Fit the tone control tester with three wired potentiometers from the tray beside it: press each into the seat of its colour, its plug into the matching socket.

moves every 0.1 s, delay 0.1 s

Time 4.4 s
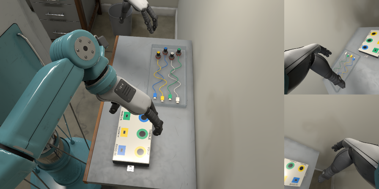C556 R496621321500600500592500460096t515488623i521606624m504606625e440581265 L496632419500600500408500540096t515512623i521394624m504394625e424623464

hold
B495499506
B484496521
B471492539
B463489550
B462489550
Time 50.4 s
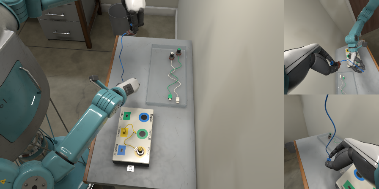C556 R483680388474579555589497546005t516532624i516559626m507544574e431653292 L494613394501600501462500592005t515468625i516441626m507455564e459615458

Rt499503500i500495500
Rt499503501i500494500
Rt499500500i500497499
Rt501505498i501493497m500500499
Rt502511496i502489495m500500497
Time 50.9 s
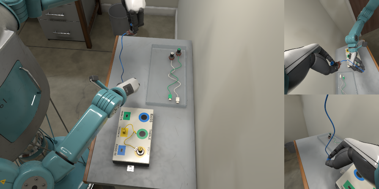C556 R483680388474579555589497546001t515533625i516554626m507544574e431653292 L494613394501600501462500592005t515468625i516442626m507455564e459615458

Rt502515495i502487495
Ri502488495m500500497
R497499497t502514495i502487495m500500497 L501501498
R493497492500502500500m500500497 L501503496
R488495482500504501500m500500497 L503507492499500500500
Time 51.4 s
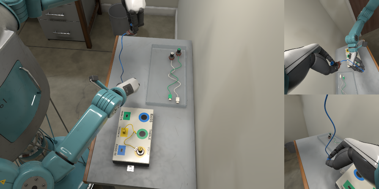C556 R483680387474579555589497546000t515535624i516553625m507544570e430653290 L495614394500600501462500592005t515468625i516442626m507455564e459615458

R483493470499506501500 L505511487
R480492459499508501500t502513496m500500497e483507459 L509520483
R480492450499510501500e478506453 L513530479499500500500
R482495444499512501500e474504452 L517539477
R486498440498512501500m500500497 L520547477498501500500
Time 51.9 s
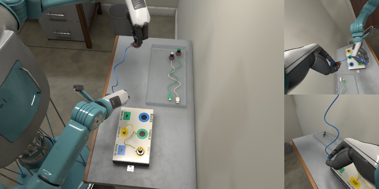C556 R474676367482580557594498533000t515535624i516553625m507544566e420657268 L499624385500600499462501592005t515468625i516442626m507455564e461622454

R490500441498512502500 L522552477t501492497
R492501445498511502500 L521555478t501490497i502509497
R493502452498509501500 L518556479499500500500t501489496i502510496
R493502462499507501500 L514557480498500500500t501488496i502512495m500500499
R495503472499506501500 L510558482t501487496i502513495
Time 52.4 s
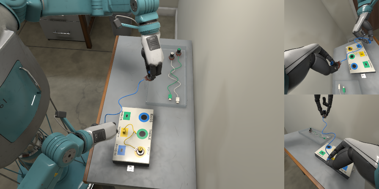C556 R469676339492581558599500513000t515535624i516553625m507544563e405656250 L510652374499600497463503593004t515467624i516442626m507455564e460636447

R496504482 L505559484t501486496i502514495
R497504489500502500500 L499555486499500499500
R498504492500502500500 L492548488
R499503495 L486537491
L483528492t501490497i501510497
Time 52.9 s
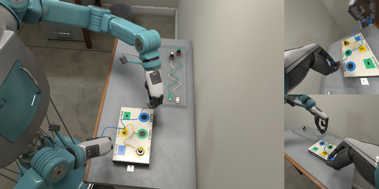C556 R468678331495582558600501507000t515535624i516553625m507544563e400655246 L508682365500600495463504593003t515466624i516442625m507455563e455648443

R499500499 L484518495t501494498i501506498
L489510497m499500501
R500500500 L494505499i501507498
L497503500
L498501500
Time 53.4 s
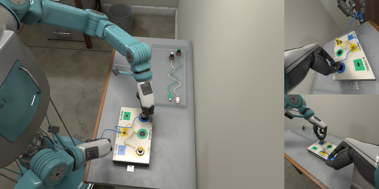C556 R467678331495582558600501508000t515535624i516553625m507544563e400655245 L503688364500600495463505593004t515467624i516441626m506455564e452651445

hold
hold
L500500500
hold
hold
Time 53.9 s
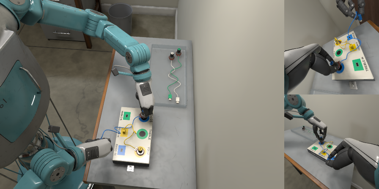C556 R468678331495582558600501508000t515535624i516553625m507544563e400655245 L503688364500600495463505593004t515467624i516441626m506455564e452651445

hold
L500503500500501500500
L501506500501501499500
L500507500
L500506500
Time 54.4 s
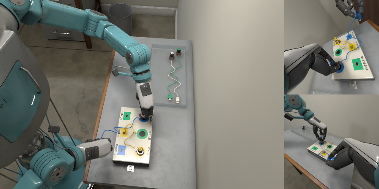C556 R468678331495582558600501508000t515535624i516553625m507544563e400655245 L503690364501600496464504593004t515467624i516441626m506455564e452651444

L500505500
L500506500
L499508501
L497511503
L496515504t501492498i501508497
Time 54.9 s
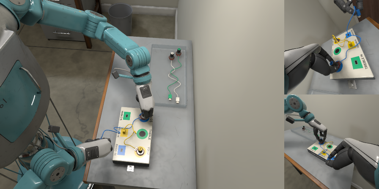C556 R467678331495582558600501508000t515535624i516553625m507544563e400655245 L503692364501600496464505593004t515467624i516441626m506455564e451652445

L495519505t502492498i502511497
L494522506t501490498i502513496m500500499
L494523507t502490497i503515495
L493525508t502489497i503516495
Lt502489496i503517494
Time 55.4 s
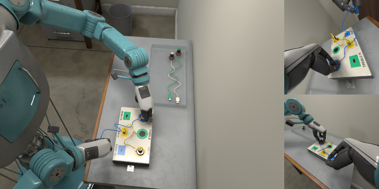C556 R467678331495582558600501508000t515535624i516553625m507544563e400655245 L503694365504600493464507593002t514464623i515439626m506455563e449653446

L496519505i503518494
L498512502t502490497
L500505500
L500499499
L500497499
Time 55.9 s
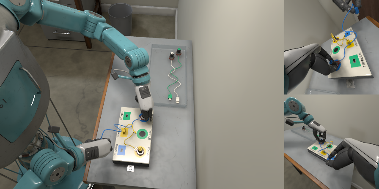C556 R467678331495582558600501508000t515535624i516553625m507544563e400655245 L503694364502600495464505593002t515464623i516440626m506455563e451653445

L500497499
hold
Lt502487496i502515495
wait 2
L500498499t501493498i501508498
Rt503514496i502487495m500501499 L500499499t500500499i501500500
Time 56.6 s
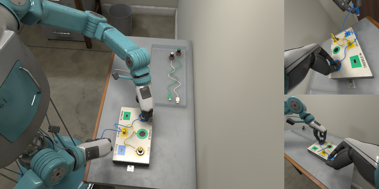C556 R468678331495582558600501508000t515535624i516553625m507544563e400655245 L503693364501600496464504593003t514465624i516440626m506455563e451653444

Lt500501500i500499500
Lt500501500i500498500
Lt500501500i499498500
Lt501502500i500497500
L500496500t501505500i500495500m500502503
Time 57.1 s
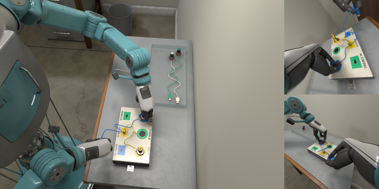C556 R467678331495582558600501508000t516535624i516554626m507545563e400655245 L503693364501600496464504593008t514469624i516437626m506455563e451653444

R501500500500501500500 L501489500t501505500m500501504
R502500500500504500500 L505481498t500503500m500501508
R504500500500507500500 L510477494t500501500
R507501499500511500500 L516477485501500501500i499500499m500500503
R512502498500514499500 L519480476m500500502
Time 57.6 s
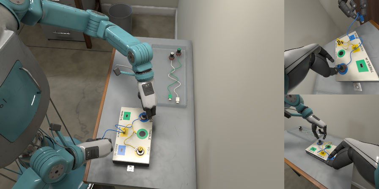C556 R469678331500582558600501498000t516535624i516554626m507545562e400657247 L507684361501600496464504593013t515473624i516433626m506456570e456649440

R518506498500513499500 L519489467502499500500m500500502
R522509497499511500500 L517499463502499500500
R523511498e510502509 L511505465502499500500m500500502
R522511498500502500500 L505508472502499500500m500500502
R515509498 L502507484m500500502
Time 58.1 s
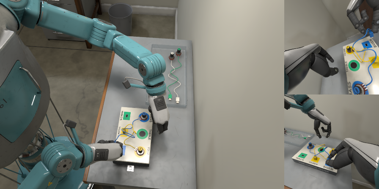C556 R481683330509582557598501483000t516535624i516554626m507545562e404660253 L514683343499600500462499593013t515473624i515433625m506457573e463646422

R507507499 L500506494
R503504500
R502503500 L500502500
hold
hold
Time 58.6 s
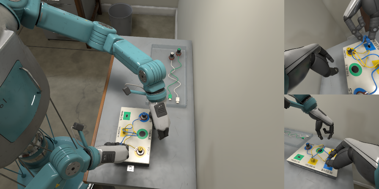C556 R483685329509582557598501483000t516535624i516554626m507545562e404660254 L514684343500600500462500593013t515473624i515433625m506457574e463646420

hold
R500504500499498497500 L493492502498500500500
R501509500497496495500 L485485504496499501500
R500511500 L477482506493499501500
R500509500 L471484507491500501500e490507528
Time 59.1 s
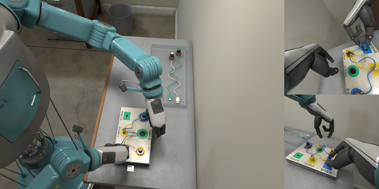C556 R483688329511583555599496486000t516535624i516554626m507545562e403661254 L509679344499600495461505592013t515473624i515433625m506457574e461648426

R500507500 L471489507491500501500
R500506500 L474494506493500501500
R500505500 L482498504495500501500
R500505500 L490500502497500501500
R500505499 L495501501
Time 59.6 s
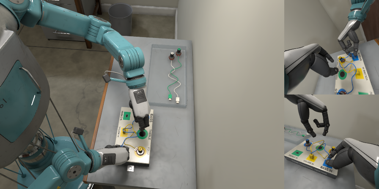C556 R483691329511583555599496486000t517535624i516554626m507545562e402662254 L497676346498599483461515591013t515473624i515433625m506457574e456652436

R500505499 L498501501499500500500
R499505499t500513495
hold
hold
hold
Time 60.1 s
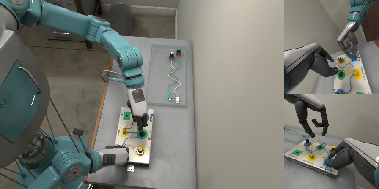C556 R483691329512582555599495486000t517536624i516554626m507545562e402662254 L497676346499598482461516591013t515473624i515433625m506457574e455652437

hold
L493501497501500500500
L484503493
L473509488
L468515485
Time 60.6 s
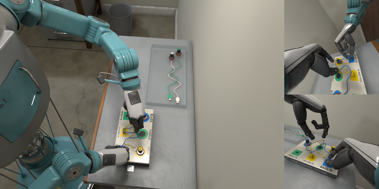C556 R483691329512582555599495486000t517536624i516554626m507545562e402662254 L491678343499599483461515591013t515473624i515433625m506457574e454654436

L472519484
Rt499512496 L481520485
L490517489
L495514493
L498513497
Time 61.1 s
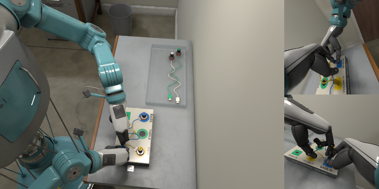C556 R483691329512582555599495486000t517536624i516554626m507545562e402662254 L481687337499599483461515591013t515473624i515433625m506457574e450660433

L499513500
R500505500i503485494 L500513501
R500505500 L499515503
L498517504i500501501
L498519504
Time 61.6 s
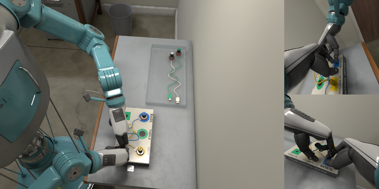C556 R483692329511583555599496486000t516536624i518554626m507545562e401662255 L481690336500598480461518590013t515473624i515434625m506457574e447662434

L499517504
L500514503
L501506501
L503496500
L505486503i500501500
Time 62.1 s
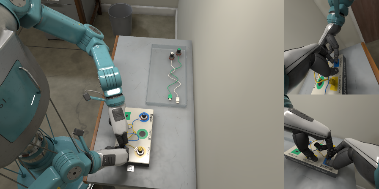C556 R483692329511583555599496486000t516535624i518554626m507545562e401663255 L481690337499598482461516591013t515473624i515434626m506457574e448661433

R501500500 L509476508
R501499500 L521472516
L532473520
L533480517
L527488512
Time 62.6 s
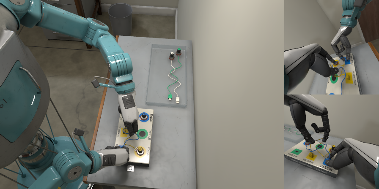C556 R483692329511583555599496486000t516535624i518553625m507545562e402662255 L493677344498599483461515591012t515473624i515434626m506457574e454653436

L517495507
L508499503
L502500501
hold
hold
hold
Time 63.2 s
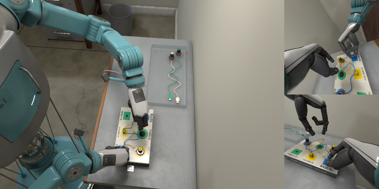C556 R483692329511583555599496486000t516535624i518553625m507545562e402662255 L497676346499599483461515591012t515473624i515434626m506457574e456652436

Rt500507498i500493497 L501500503
Rt500501500i500499500 L502499506500499500500
Rt500499500i500501500 L504497511501497501500
Rt500499500i500502500 L506496515501495501500
R500499499t500498500i500502500 L509495520501493500500
R498496497t500498500i500503500 L511496525501491500500
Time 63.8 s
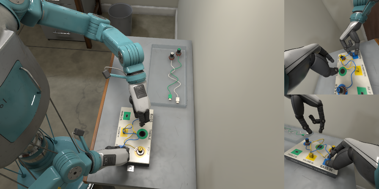C556 R483692329511583555599496486003t516532624i517555626m507545562e402662254 L499674351499599484456514589012t515473624i515434626m506457574e455650441

R496489492t500492500i499511500m500499504 L515497535501488501500
R494483489t500494500 L519498545502485502500
R491477492t499497500i498508500m500499508 L522499553502483502500
R488474497t500501500 L524500557502481501500
R486473506m499500506e503492494 L525500559503480501500
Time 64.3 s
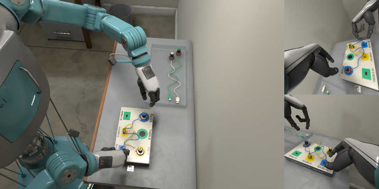C556 R480684325511583555599496486014t515526624i516566626m507544568e400659250 L509673374500599486435511575012t515473624i515434626m506457574e449646455

R484474513500499500500t500501500m500499503e507495499 L526500559503480501500
R487477520500497500500m500500502e512498506 L526500559503480502500
R491482526500495501500m500500502e517500512 L525501559503480502500
R499488533500491501500e523499517 L525501559503480501500
R506494538500488501500e527498521 L526502559503480501500
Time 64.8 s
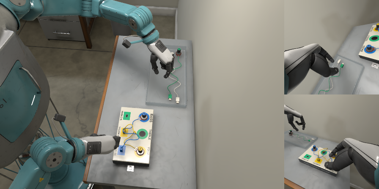C556 R474672335508583556600496491012t515527624i515566626m506543573e408657254 L522673405502600492412505547012t515473624i515434626m506457574e444640465

R511499542500485501500 L526502559503480501500
R513500544501484501500 L526502559503480501500
R513501544501484501500 L525502559503481501500
R514500544501484501500 L525502559503481501500
R513501542500485501500 L525502557503481501500
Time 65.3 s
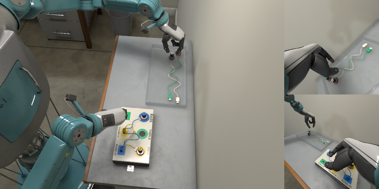C556 R479671357491583556598498519012t515527624i515566626m506543574e423654269 L535674437501600497401502513012t515473624i515434626m506457574e444636467

R512500539500486501500 L523502551503482501500
R508500528500490501500 L516501537502487501500
R505500516501494500500 L510501522501492500500
R502500508501497500500 L505500510501496500500
R501500504 L503500504
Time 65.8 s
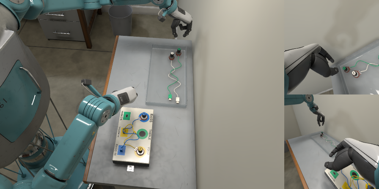C556 R483671373479582553593500538012t515527624i515566626m506543574e430651279 L544675457500600499401500488012t515473624i515434626m506457574e448635464

R501500502 L502500502
R501501501500500500500 L501500502
L500500501
R500500501 L500500501500499500500
hold
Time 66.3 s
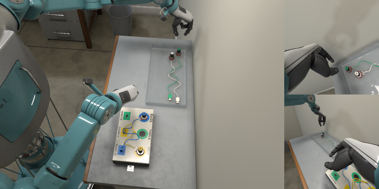C556 R483672373478582553593500538012t515527624i515566626m506543574e430651280 L544675458500600500401500488012t515473624i515434626m506457574e449635463

R500500500
hold
hold
L500508498
L500519496500499500500
L500532494501498500500
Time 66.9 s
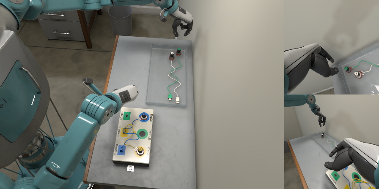C556 R483672374479582553593500538012t515527624i515566626m506543574e430651280 L544678458499600500401499487012t515473624i515434626m506457574e449636463

L501540492501498499500
L500542493500498499500
L500536496e500510493
L500524499
L500513500t500498501i500504500
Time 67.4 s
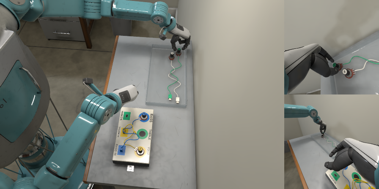C556 R483672374479582553593500538012t515527624i515566626m506543574e430651280 L545697455500600500401500484012t515473624i515434626m506457574e448642459

L500507500t500496501i500506500
L500504500t500496500i500507499
Lt500494500i501507500
Lt500494500i501506500
Lt500498499i500501499
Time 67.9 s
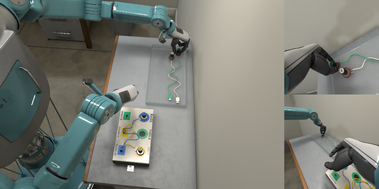C556 R483672374479582553593500538012t515527624i515566626m506543574e430651280 L544699455501600500401501484005t515468625i516441626m506457574e448643458

Lt501494498i501506497m500500499
Lt501488496i502511495m500500497
Lt502485495i503514495
Li502513495m500500497
Li502514495m500500497
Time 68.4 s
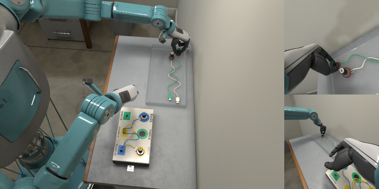C556 R483672374479582553593500538012t515527624i515566626m506543574e430651280 L544699455500600500401501484003t515467624i516442625m506456571e448643458

Lm500500497
L500497500m500500497
L500491500
L500481499m500500497
L499469496
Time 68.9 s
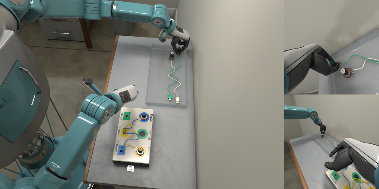C556 R483672374478582553593500538012t515527624i515566626m506543574e430651280 L544693455501600500401501484003t515467624i516442625m506456567e448642459

L498457492
L497446488500501500500m500500497
L496440481500502500500
L494439474500504501500
L492443466500506501500m500499499
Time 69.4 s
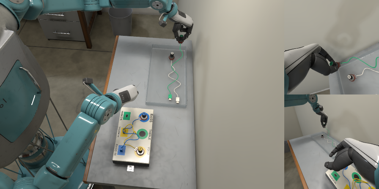C556 R483672374478582553593500538012t515527624i515566626m506543574e430651280 L543667447501600501401501487003t515467624i516442625m507456564e449634463

L491447460500508501500
L489454453500511500500
L488461447500515500500
L487467443500518501500e516490484
L487471441499520501500
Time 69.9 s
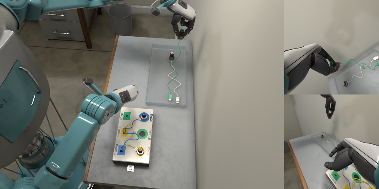C556 R483672374478582553593500538012t515527624i515566626m506543574e430651280 L536643418500600501401500514003t515467624i516442625m507455563e457628457

L486471445499521500500
L486469454500523500500
L483467466500524500500
L477467478500524501500
R499500500500499500500 L468470487500521501500
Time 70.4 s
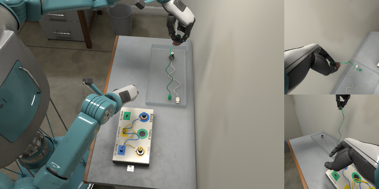C556 R483672373478582553593500538012t515527624i515566626m506543574e430651280 L528628400501600501413500549003t515467624i516442625m507455563e463622449

L460475491499518500500
L454480493499516500500
L451483494500515501500e493496513
L454486495500513501500e491490517
R499499501 L459488495500512501500e492489515
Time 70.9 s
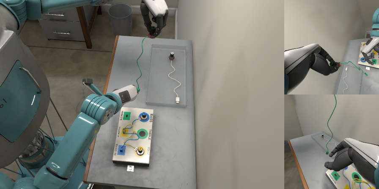C556 R483672373478582553592500539012t515527624i515566626m506543574e430651280 L505617396501600501431500572003t515467624i516442625m507455563e460619455

L468491496500509501500e494492511
L480493497499505501500e497494506
L489497498499503501500e497495505
L495499499e498495503
L497499500e498495503
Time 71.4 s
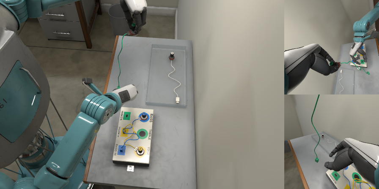C556 R483671374478582553592500539012t515527624i515566626m506543574e430651280 L494614394501600500439500579003t515467624i516442625m507455563e458616459

L498499500500500501500e499497502
hold
hold
hold
hold
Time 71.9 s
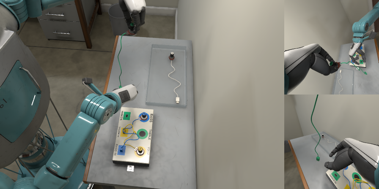C556 R483671374478582553592500539012t515527624i515566626m506543574e430651280 L494614394500600500439500579003t515467624i516442625m507455563e458615460

hold
hold
hold
hold
hold
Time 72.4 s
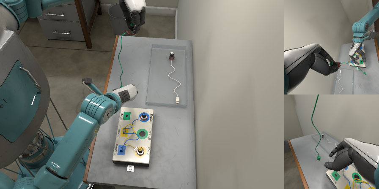C556 R483671374478582553592500539012t515527624i515566626m506543574e430651280 L494614394500600500439500579003t515467624i516442625m507455563e458615460

hold
hold
hold
hold
hold
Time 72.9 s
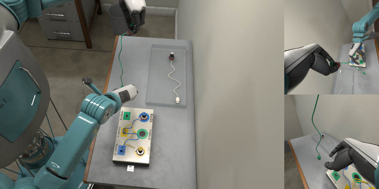C556 R483671374478582553592500539012t515527624i515566626m506543574e430651280 L494614394500600500439500579003t515467624i516442625m507455563e458615460

hold
hold
R500502502500499501500
R501505506500497501500
R501509511500495501500
R501512515501494501500
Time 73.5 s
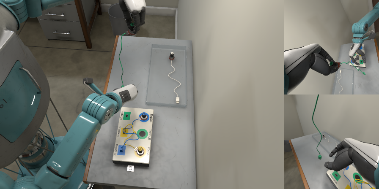C556 R483673375476582552591501541012t515527624i515566626m506543574e431651282 L494614394500600500439500579003t515467624i516442625m507455563e458615460

R501513517501494502500
R502513517501494502500
R502509512501495501500
R501506507501497501500
R500503504
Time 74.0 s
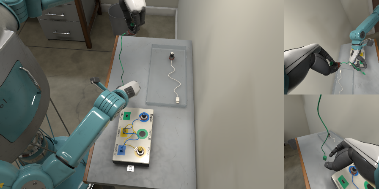C556 R483679383468580551586502550012t515527624i515566626m506543574e432651290 L494614394500600500439500579003t515467624i516442625m507455563e458615460

R500502502
hold
R500500500500499500500
R500500500
R500500500500500500500
